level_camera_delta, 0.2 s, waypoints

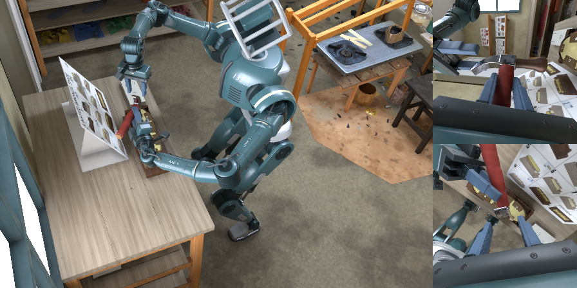R -225 1165 1216, 1 100 -2, -96 2 27, 48. L -234 1232 1164, -37 -14 92, -25 97 5, 29. Base. Camera 1476, 5 77 64, 100 -7 0

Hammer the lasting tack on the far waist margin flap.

R502555498500500499500 L500499499501500500471 B500500500
